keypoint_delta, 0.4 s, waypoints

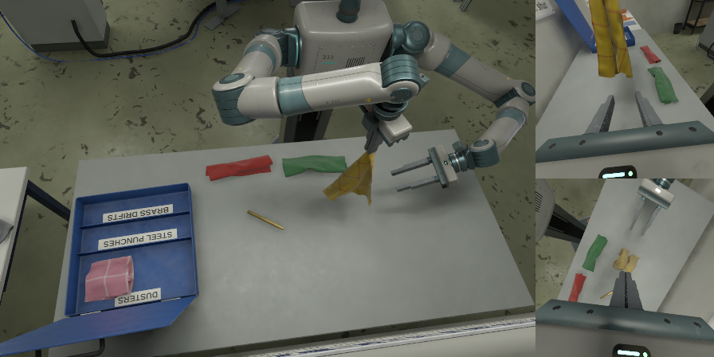R 295 714 458, 12 99 5, 42 -1 -91, 2. L 471 968 492, -84 53 -10, -11 1 99, 49. Base. Camera 2045, 3 89 45, 100 -4 0

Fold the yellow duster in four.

R507498487491500498497500514 L493503502495490496493490504 B500500500
